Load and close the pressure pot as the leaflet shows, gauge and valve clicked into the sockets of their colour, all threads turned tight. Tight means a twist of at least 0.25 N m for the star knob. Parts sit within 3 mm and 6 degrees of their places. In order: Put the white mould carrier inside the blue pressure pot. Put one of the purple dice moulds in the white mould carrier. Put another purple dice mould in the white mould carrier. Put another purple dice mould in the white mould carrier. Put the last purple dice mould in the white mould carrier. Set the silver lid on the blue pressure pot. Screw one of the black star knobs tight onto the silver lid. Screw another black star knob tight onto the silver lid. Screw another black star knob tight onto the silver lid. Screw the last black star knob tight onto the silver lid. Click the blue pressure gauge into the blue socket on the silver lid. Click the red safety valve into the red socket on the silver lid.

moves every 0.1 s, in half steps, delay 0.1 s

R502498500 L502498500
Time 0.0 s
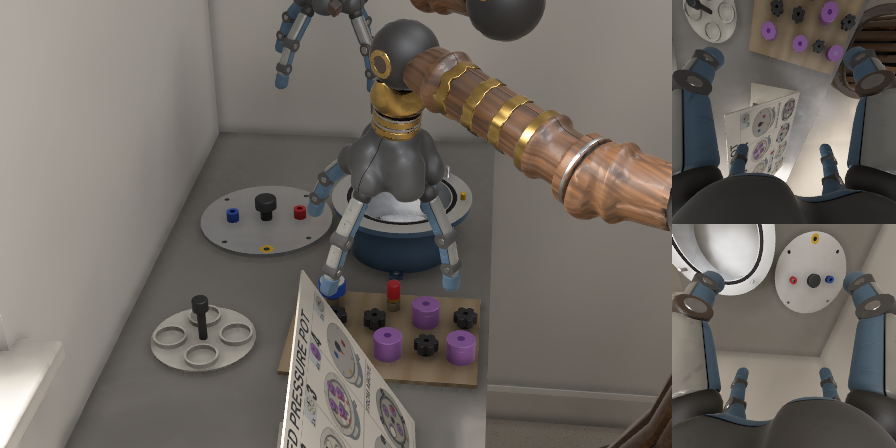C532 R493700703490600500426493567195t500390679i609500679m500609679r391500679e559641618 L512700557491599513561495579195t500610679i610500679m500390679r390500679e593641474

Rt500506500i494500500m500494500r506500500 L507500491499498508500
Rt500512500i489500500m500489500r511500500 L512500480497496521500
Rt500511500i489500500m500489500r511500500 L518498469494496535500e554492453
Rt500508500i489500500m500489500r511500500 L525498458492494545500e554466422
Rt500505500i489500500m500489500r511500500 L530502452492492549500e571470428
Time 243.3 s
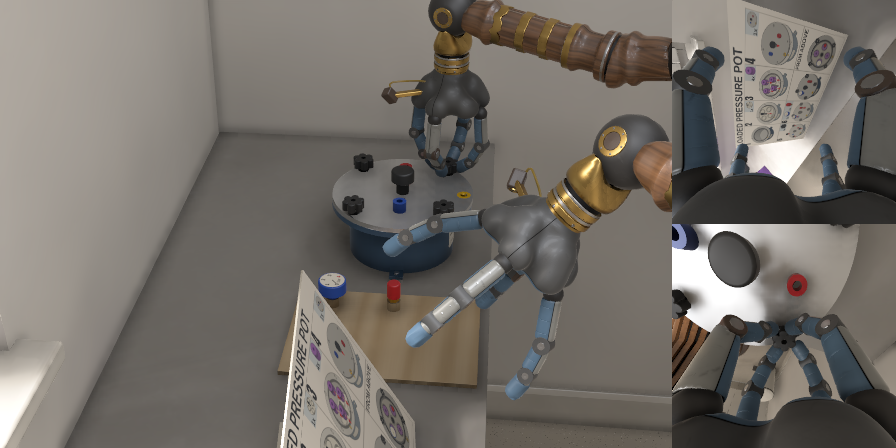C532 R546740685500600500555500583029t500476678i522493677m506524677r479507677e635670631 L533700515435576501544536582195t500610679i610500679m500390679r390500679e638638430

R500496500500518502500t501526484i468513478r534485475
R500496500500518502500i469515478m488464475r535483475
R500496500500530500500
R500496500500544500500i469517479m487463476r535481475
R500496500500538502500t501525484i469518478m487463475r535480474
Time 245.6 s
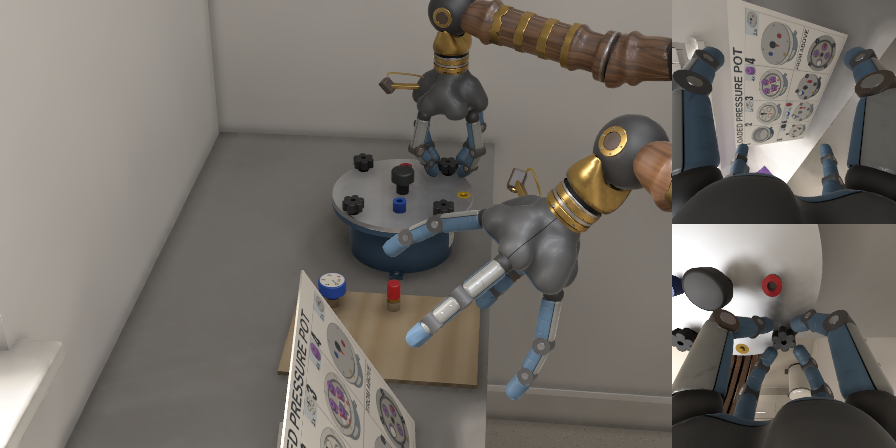C532 R546740685500600500580500560051t500464678i534496678m501535678r465503678e635669631 L533700515435576501544536582195t500610679i610500679m500390679r390500679e638638430

R502482500
R500460498r500499500
R490442487
R478432471501500504500
R461438449508500517500
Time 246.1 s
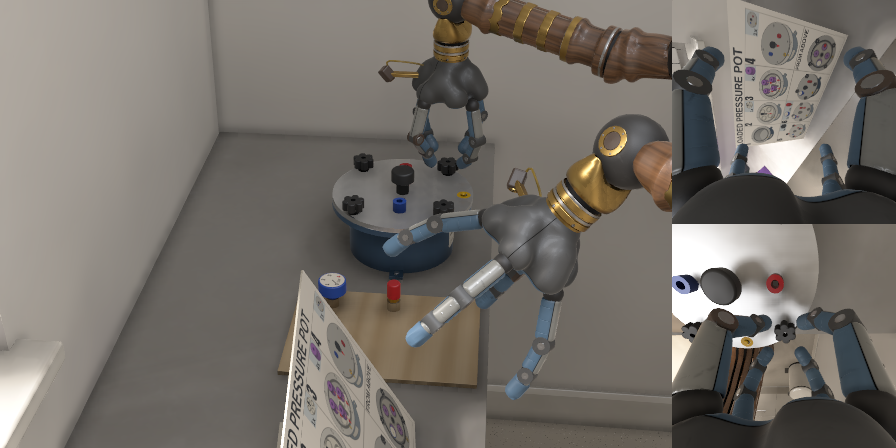C532 R545733684500600500580500560056t500463679i538499679m500538679r462500679e635669631 L533700515435576501544536582195t500610679i610500679m500390679r390500679e638638430

R446454428517500534500
R446472422518500548500
R454484429517500556500
R457492433514500559500
R448498426507498558500
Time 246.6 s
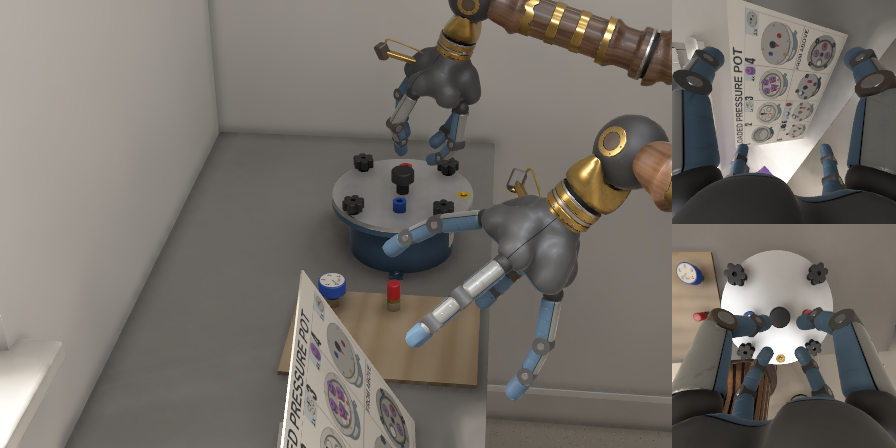C532 R530721665463592514576522561056t500462679i538499679m500538679r462500679e658668625 L533700515435576501544536582195t500610679i610500679m500390679r390500679e638638430

R439506421500496548500
R435518422490496513500
R434526426483496478500
R437526434482496458500
R446524444488498453500
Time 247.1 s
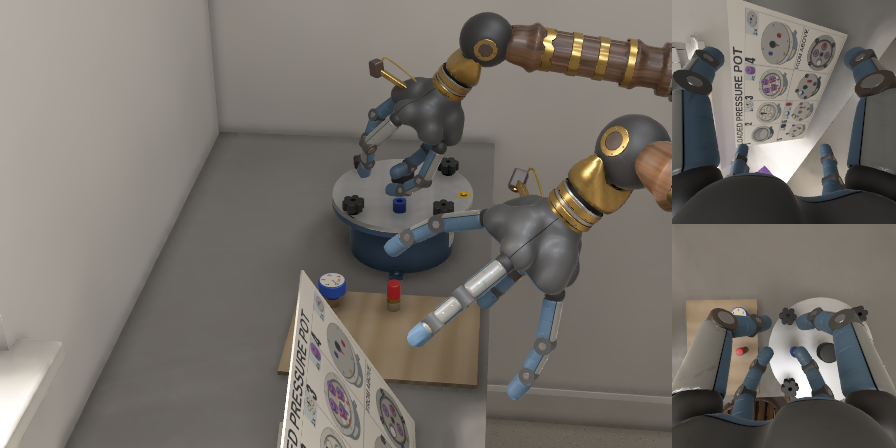C532 R514724646448585509571536561056t500462679i538499678m500538679r462500679e653669625 L533700515435576501544536582195t500610679i610500679m500390679r390500679e638638430

R454522454490500453500
R455524449490500453500
R450528444492500457500
R446536439495498462500
R455546447497498478500
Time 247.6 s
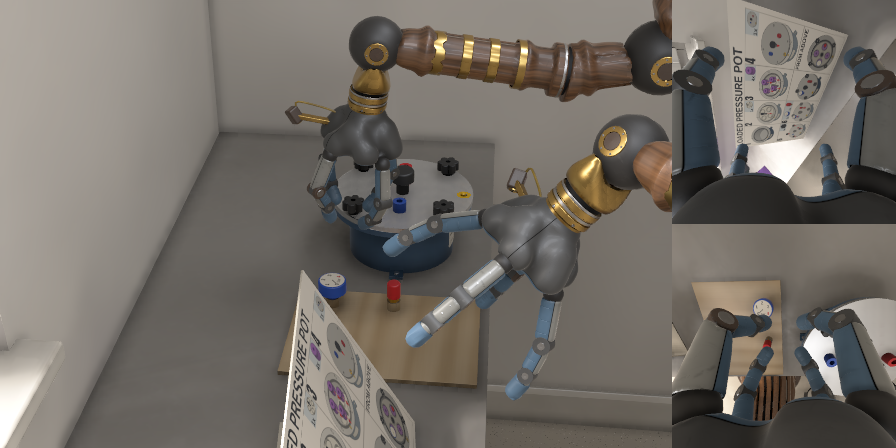C532 R501732630489599501580508559056t500462679i538499679m500538679r462500679e613667628 L533700515435576501544536582195t500610679i610500679m500390679r390500679e639638430

R469552464499500492500
R488550481
R498538496
R504522501
R502506502
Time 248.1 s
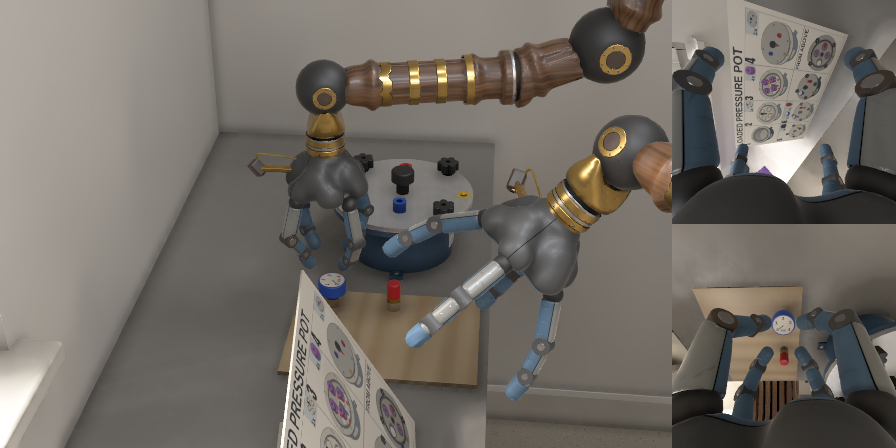C532 R494746621500600500581500559056t500462679i538499678m500538679r462500679e597662626 L533700515435576501544536582195t500610679i610500679m500390679r390500679e639638430

hold
hold
R504516499
R506534499500498500500
R506544499
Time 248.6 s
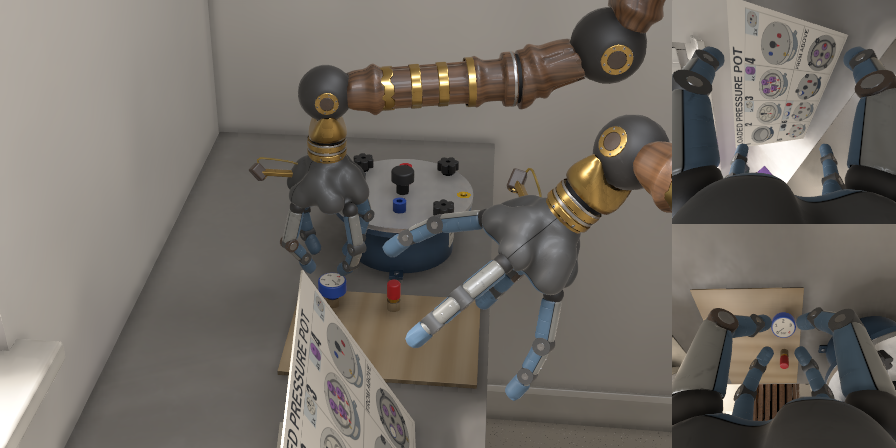C532 R494748621500600500580500559056t500462679i538499679m500538679r462500679e597662626 L533700515435576501544536582195t500610679i610500679m500390679r390500679e639638430

R504546501500498500500
R502540502
R500528502
R502514500
hold
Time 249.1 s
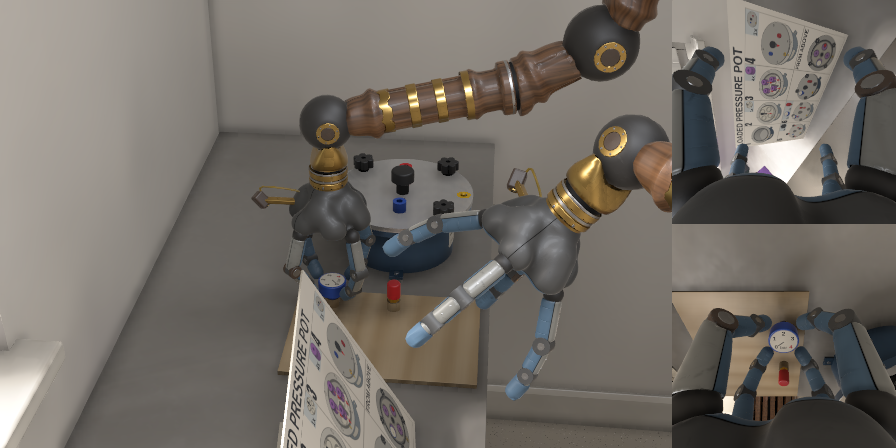C532 R494759621500600500580500561056t500462679i538499678m500538679r462500679e595660626 L533700515435576501544536582195t500610679i610500679m500390679r390500679e639638430

hold
hold
Rt500503500i498501500m500497500r503500500
Rt500505500i496501500m500495500r505500500
Rt500505500m500495500r505500500
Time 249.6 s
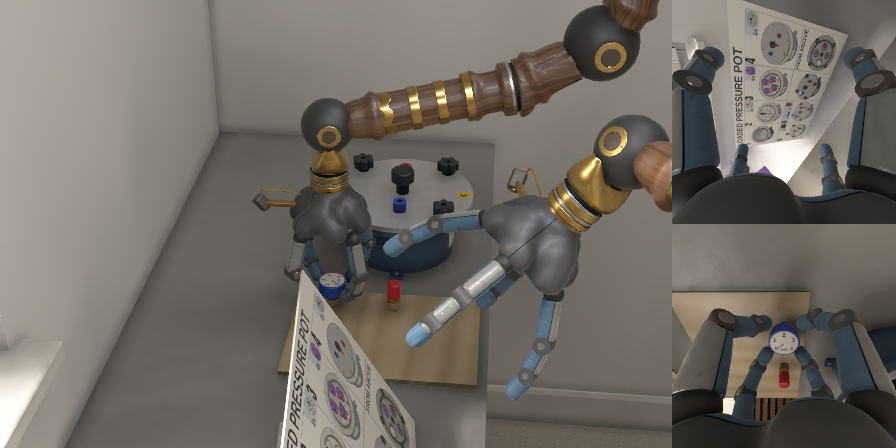C532 R494760621500600500580500561053t500464679i537500679m500537679r463500679e595661626 L533700515435576501544536582195t500610679i610500679m500390679r390500679e639638430

Rt500505500i496500500m500495500r505500500
R502498502t500505500i496500500m500495500r505500500
Rt500505500i496500500m500494500r505500500
Rt500501500i496500501m500499500r502500500
Rt500500499i496500500r500500499
Rt500508496i492500496m500489495r510500495
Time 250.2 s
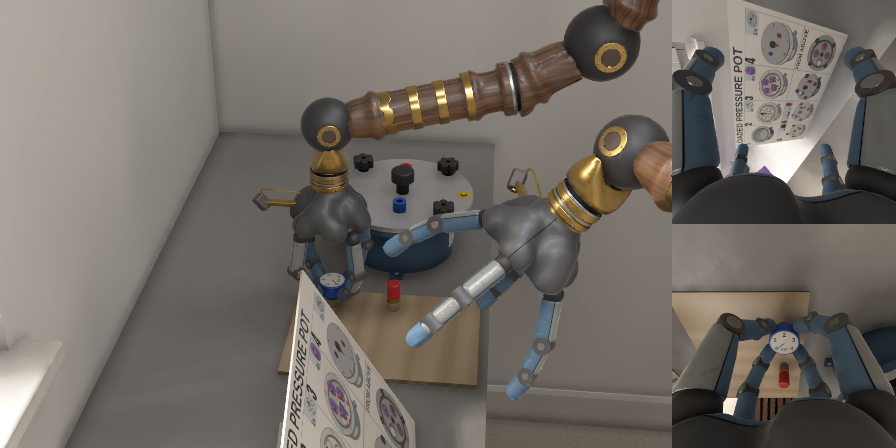C532 R494760621500600500580500561041t500470680i531500679m500531680r469500680e595661626 L533700515435576501544536582195t500610679i610500679m500390679r390500679e639638430

Rt500521490i475500486m500471485r528500485
R502496502t500528485i466500478m500461476r538500477
R502476502m499462477r536500478
R502456504t500525486i467500480r535499479
R509434511
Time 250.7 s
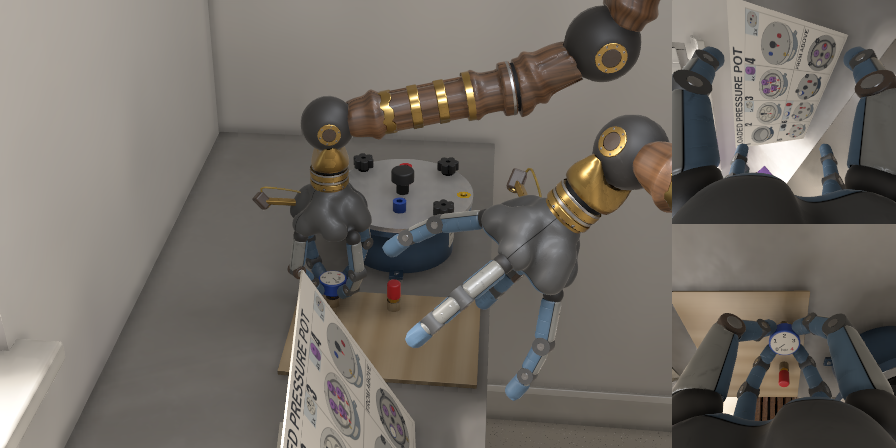C532 R495758621500600500580500561038t500472678i529500678m501530679r471501678e596661626 L533700515435576501544536582195t500610679i610500679m500390679r390500679e639638430

R521420521t500528483i463499476m499458473r539499475
R537420539t500531481i459499472m499455469r543499471
R550426556t500534478i455500468m499451464r547499466
R561436567
R566442572i456500468
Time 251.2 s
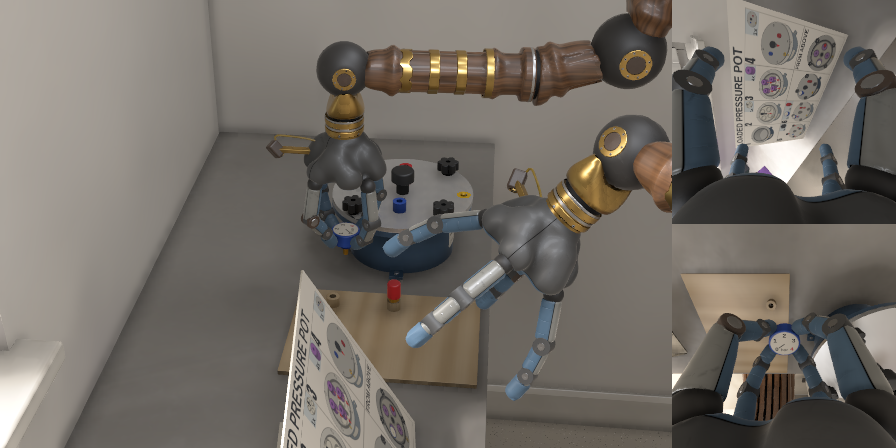C532 R503736631499600500580501561037t500472678i529500678m501529679r472500678e610666628 L533700515435576501544536582195t500610679i610500679m500390679r390500679e639638430

R566448574
R566452572
R561464567
R552480558
R533504538
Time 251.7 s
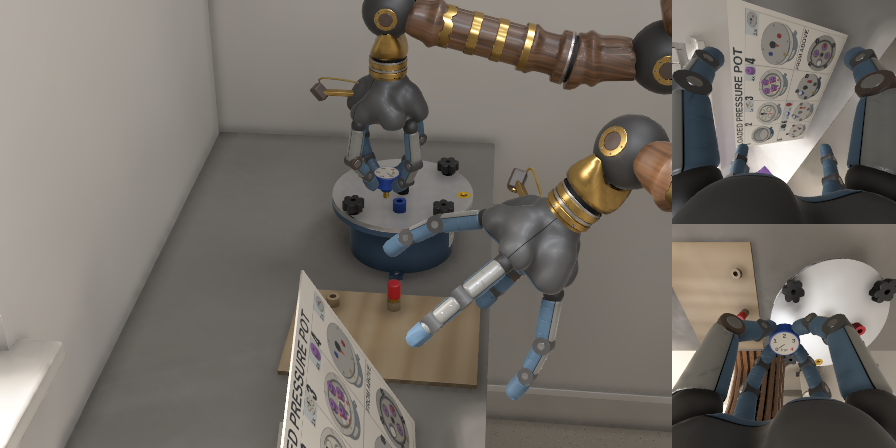C532 R520724650499600500580501560037t500473678i529501678m501529679r472500678e623668630 L533700515435576501544536582195t500610679i610500679m500390679r390500679e639638430

R516524518
R505520505
hold
hold
hold
